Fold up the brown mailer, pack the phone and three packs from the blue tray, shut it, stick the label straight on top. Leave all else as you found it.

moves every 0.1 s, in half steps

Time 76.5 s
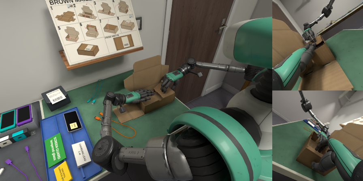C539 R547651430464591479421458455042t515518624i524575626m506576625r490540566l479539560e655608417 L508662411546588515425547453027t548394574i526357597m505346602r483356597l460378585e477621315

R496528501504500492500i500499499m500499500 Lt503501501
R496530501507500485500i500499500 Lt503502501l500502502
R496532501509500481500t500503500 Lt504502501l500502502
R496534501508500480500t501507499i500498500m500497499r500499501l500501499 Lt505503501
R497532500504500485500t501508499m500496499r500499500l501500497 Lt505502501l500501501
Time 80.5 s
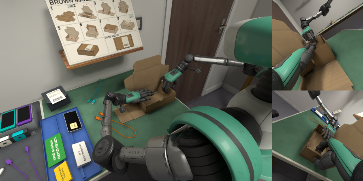C539 R550651431489599493414487451017t515533623i523565625m506565625r490541561l478540555e652600420 L508662411546588514425547453028t551394574i526357597m505346602r483356597l460377584e478621315

Rt502515495i500493498m500492497 L504532492t503502500l500501501
Rt502516495i499493498l501500499 Lt502501500
Rt502516495m500493498r500500499 L504532492495500496500t503502501l500501501
Rt502517494i499493498 Lt504502501
Rt502518493m499492497l500501499 Ll501501501
Rt502519493i499492498
Rt502520492m499491496r500501499 Lt503501501l500501501
Rt502521491i499491497l500500499 Ll500501502
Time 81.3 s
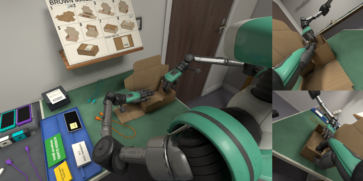C539 R551651431489599493414487451013t515534623i523563625m506563624r490542559l478541554e652600420 L508662411546588514425547453027t549394574i526357597m505346602r483356597l461378586e478621315

Rt503522491m500490496
Rt503523491i499490497 Ll500500501
Rt503524490r500500499 Ll500499499
Rt503525489i498489496m499489495
Rt503526488l500501499 Lt503502501l499500499
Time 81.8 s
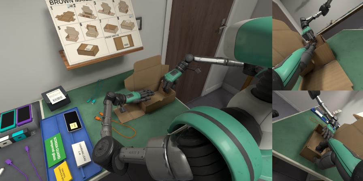C539 R551651431489599493414487451013t515535623i524563625m506563624r490542558l478541553e652600420 L508662411546588515425547453027t549394574i526357597m505346602r483356597l461378587e478621314

hold
Rt504527488i498488496m500488495r499501499
R496502501t503522491i499490497m500490496r499501498l501500499
R496504501500498497500t502516494i499494498m500493497 L503532490l500498497
R496508501503498493500t501511497i500496499m500496499l500500499 Lt504501501l500498496
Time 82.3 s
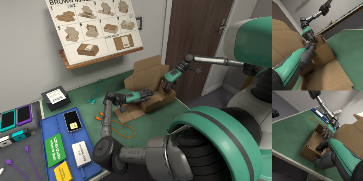C539 R551651431490599493414488451013t515535623i523563625m506563624r490543557l478541551e652600420 L508662411546588514425547453027t548394574i526357597m505346602r483356597l460379588e478621314

R494512499504500492500t501508498i500497499m500497499
R494516499506500491500t501506498i500498499m500498499 Ll499498496
R496518501505500489500t501505499i500499500m500499500 Ll499498495
R497518500t500504499 Lt501501500
Ri500500501m500500501 Ll499498495
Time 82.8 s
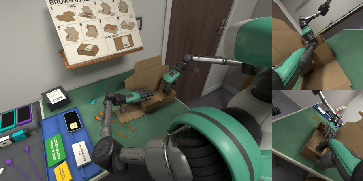C539 R550652431495600497413494450017t515532623i524564625m506564625r489543556l478541551e650600421 L508662410546588514425547453027t548394574i526357597m505346602r483356597l460377583e478621314

R498514501t500504499i500499500 Lt503502500l500499496
Lt508503501
Rt500503499r500500501l501500501
Lt508503501l499499500
Rt501509498i499497499m500497499r500499502l501499502 Lt506503501
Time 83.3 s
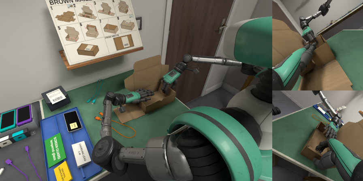C539 R550652431495600497413494450018t515532623i524565625m507565625r490543557l478541552e650600421 L508662410546588514425547453027t550394574i526357597m505346602r483356597l460376581e478621314

Rt503521493i499491497m499492497 Lt504503501l499500501
R501508502497500502500t504533485i498485495m499485494 Lt506503501l499501502
R502508503494500509500t505535483i498483494m499484493r500501499l500501499 Ll499501502
R502506503491500514500m499484493r500501498 Lt506502501l499501502
R502504503489500515500i497483494l500501498 Lt504502501l499501502
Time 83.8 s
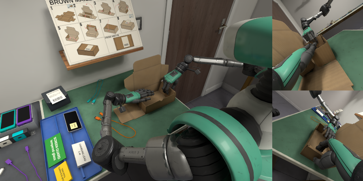C539 R551653431488599493414486451013t515535623i524564625m506564625r490543557l478541552e652601420 L508662411546588514425547453028t552395574i526357597m505346602r483356597l460376582e478621315

R504504505489500515500m499483493 Ll499501502
R502502503492500516500r500500499 Lt502501500l500501502
R501500504492500513500 Lt502501500l500501502
R500500503493500510500 Ll500501502
R500500503 Lt502501500l500502503
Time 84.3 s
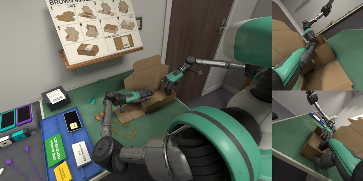C539 R551652432478597487417474451007t515537622i522559624m506559624r490543557l478542551e655604418 L508662411546588514425547453028t549394574i526357597m505346602r483356597l460376584e478621315

Lt502501500
R500500503497502502500 Lt502500501l500502503
Lt503501501l500502502
Lt502501501l501503503
R497500502t505533483i499485494m500486493 Lt501501501l500501501
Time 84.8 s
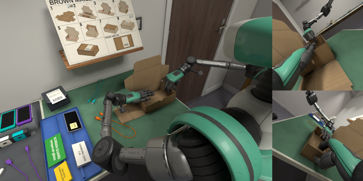C539 R552652432477596486417473452006t515538622i522559624m506559624r490543557l478542551e655604418 L508662410546588515425547453027t548394574i526357597m505346602r483356597l461381590e478621314

Lt503502501l500498498
Ll499497496
R496498501 Lt504502501l500498496
R496498501497500500500 Lt504502501l500499497
Ll500498496
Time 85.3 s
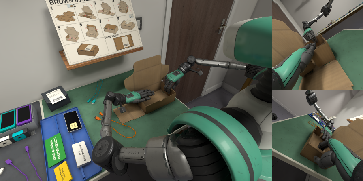C539 R552652432477596486417473452004t516539622i524557624m507558624r490543557l478542551e655604418 L508662410546588515425547453027t548394574i526357597m505346602r483356597l461379588e478621314

Ll499498496
Ll499498495
hold
R494502499499502498500t503525489i498491497m498491496
R493502497501502494500t502519492i498494498m498494497 Lt503501501l500500498
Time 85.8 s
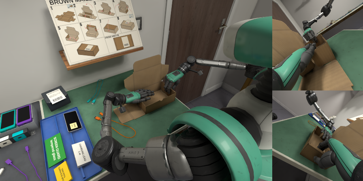C539 R552652432477597487416474452004t516538623i524558624m507558624r490543557l478542551e655604418 L508662410546588514425547453027t548394574i526357597m505346602r483356597l460377583e478621314

R492504496503500490500t502516494i499496499m499496498r500500499 Ll500500498
R490504497505500487500t501513495i499497499m500497498 Ll500500499
R490508497508500484500t501511496i500498499m500498499 Ll500499500
R490510497508500484500t501510497i500499499 Lt503502500
R490514497507500485500t501509498i500499500m500499500e484488509 Ll500500501
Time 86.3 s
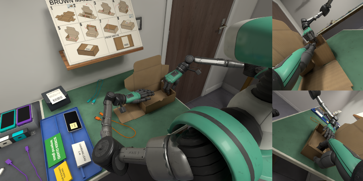C539 R551653431488599493414487451006t516538623i524558624m506558624r490543556l478542551e653602419 L508662410546588514425547453027t547394574i526357597m505346602r483356597l460376582e478621314

R492518499505500489500t501508498 Lt504502500l500501502
R493520497501500492500i500500501 Lt505501501l499501502
R494524499t500508497 Lt506502501l499501502
R496526498t500507498 Lt504501501l499501502
R496528498i499498499m500498499 Lt504502500
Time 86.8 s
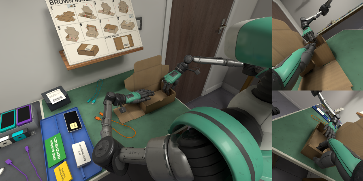C539 R551653431492600496413491451007t516537623i524558625m506558624r490543555l478542551e651600420 L508662410546588514425547453027t548394574i526357597m505346602r483356597l460377584e478621314

R496528498t500507498 Ll500501502
Rt500507498 Lt505502501l500501502
hold
hold
Lt505502501
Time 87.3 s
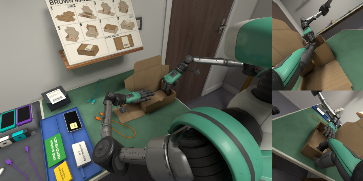C539 R551653431491600496413490451006t516536624i523557624m506557624r490543555l478542551e651601420 L508662410546588514425547453027t550394574i526357597m505346602r483356597l460377586e478621314

Lt503502501l501500500
Rt500507498 Lt504502501l500500499
R497528500498498494500t500506498i500501500m499500500
R497530500t500505499 Lt507503501l499500500
R497530500t500505499m500501500 Ll500500501
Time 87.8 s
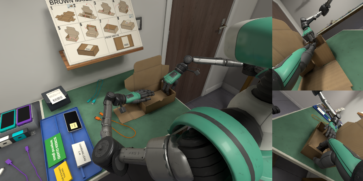C539 R551654431492600497414491450008t516535624i523558624m506557624r490543554l478542551e651601421 L508662410546588514425547453027t549394575i526357597m505346602r483356597l460377585e478621314

Rt500504499r500499502l501500501
Rr500499503 Lt507503500
Ri500501500l501499502 Ll499500500
Rr500499504 Ll500501500
Ll500501501
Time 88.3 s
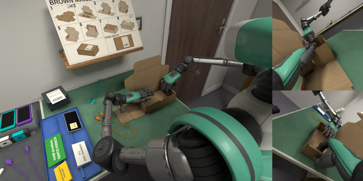C539 R550654431492600497414491450009t516534624i523559624m506558624r490542554l478541552e651601420 L508662410546588514425547453028t549395574i526357597m505346602r483356597l460377585e478621315

Lt506502500l499500500
R496504505500500500500 L496504505500500500500t505502500l499500500
Lt504501500
R495504504 Ll500502501
Rt499504499 Lt503501501l500500499
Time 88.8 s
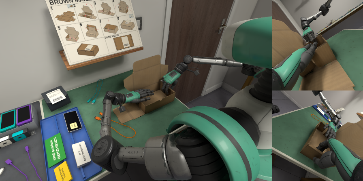C539 R550653432491600498414491450009t516535624i523559624m506558624r490542557l478541553e651601420 L507662411545588514425546453029t553396574i526357597m505346602r483356597l460378586e477621314

Rr500500501 Lt500500501
R500510497498500497500 L502510496498500497500t499500500l500500501
R504524495494500495500 L505522494t496499500l500501501
R507534493493500493500 L507530490495500496500l500500501
R508536494494500492500l500500501 L507532490l500499499
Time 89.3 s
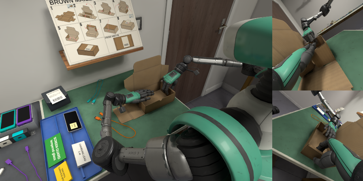C539 R550654432492600496414491451009t515535624i523559624m506558624r490543556l478541553e651601420 L508662410547587514426547452027t548394574i526357597m505346602r483356597l460377586e478621314

L504532492496502498500t502501500
Rr500499503 L504532495t503501500l500499499
Rl501500500
Ll500499499
R498502504500500500500 L498502504500500500500
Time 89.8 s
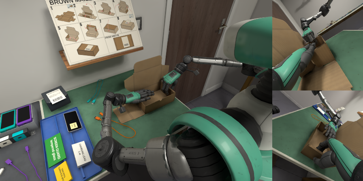C539 R550654432493600497413492450009t515535624i523559624m506558624r490543556l478541553e650601421 L508662410546588514425547453027t547393573i526357597m505346602r483356597l460376584e478621315

Ll500501501
Lt503501501
hold
Ll500500499
Lt500501501
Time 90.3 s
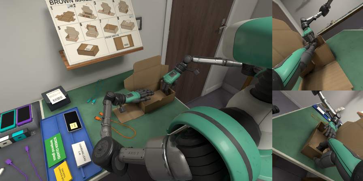C539 R550653432492600498413492450009t515535624i523559624m506558624r490542558l478541553e651601420 L508662411546588515425547453028t551395574i526357597m505346602r483356597l460377585e478621314

R500506500 L502506499t501501500l500501500
R503518498496500498500 L503518498496500498500
R506532495494500495500 L505532494t501500500l500502501
R506536495 L507536493496502498500l499501500
Ll499501501
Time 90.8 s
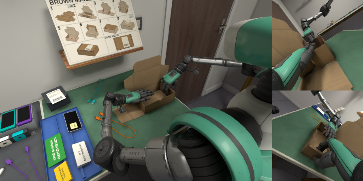C539 R550654432492600497413491451009t515535624i523559624m506558624r490543557l478541553e650601420 L508662410547587515426548453027t548394574i526357597m505346602r483356597l460379585e478622315

Ll499499500
L504534495t504502501l500500501
hold
Lt505502501
R498504504500500500500 L498504504500500500500l500501501
Ll500501501
R498504504 Lt504502501
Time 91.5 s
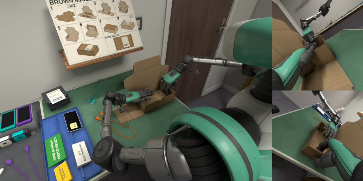C539 R550653432492600498414492450009t515535624i523559624m506558624r490542558l479541553e651601420 L508662411546588515425547453028t551395575i526357597m505346602r483356597l461379586e478622314

hold
Lt501500500
Lt502501500
R500508500496500498500 L502508499l499499500
R503520498495500496500 L504520495496500498500
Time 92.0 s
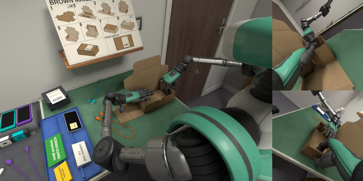C539 R550653432492600497414491450009t515535624i523559624m506558624r490542558l479541553e650601420 L508662411546587515425548453028t551395575i526357597m505346602r483356597l460378586e478622315

R506532495494500495500 L507530490493502497500t499499499
R506532495495500494500 L507532490l499499499
R508532497
Ll500498498
hold
Lt503502501
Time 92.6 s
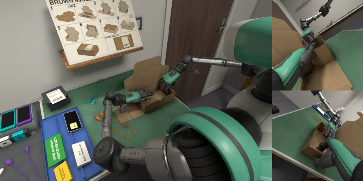C539 R550654432492600497414492450009t515535624i523559624m506558624r490543557l479541553e650602420 L508662410546587514425547453026t548393573i526357597m505346602r483356597l460376584e478622315

R498502504500500500500 L498502504500500500500t504502501l500501501
Lt504502502
R498504504
Ll500499499
Lt502501500
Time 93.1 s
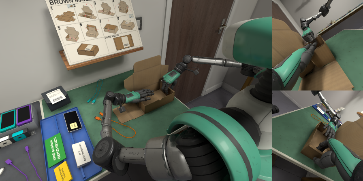C539 R550653432492600498414492450009t515535624i523559624m506558624r490542558l479541553e650602420 L508662411546588515425547453028t552395575i526357597m505346602r483356597l460378586e478622314

Lt503502500
R502510499496500498500 L503512498496500498500l500499498
R506524495495500496500 L505526494
R510532493495500494500 L507534490496500498500t503501500
R510532493495500494500 L506536491
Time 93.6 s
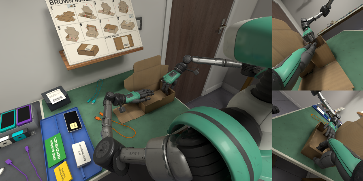C539 R550654432492600497414492450009t515535624i523559624m506558624r490543557l479541553e650602420 L508662410547587514426548453028t551395574i526357597m505346602r483356597l460378587e479622315

Lt503501500
Lt501500500l500498496
Ll500498496
Lt500500501l500498495
R496504505500500500500 L498504504500500500500l499497494
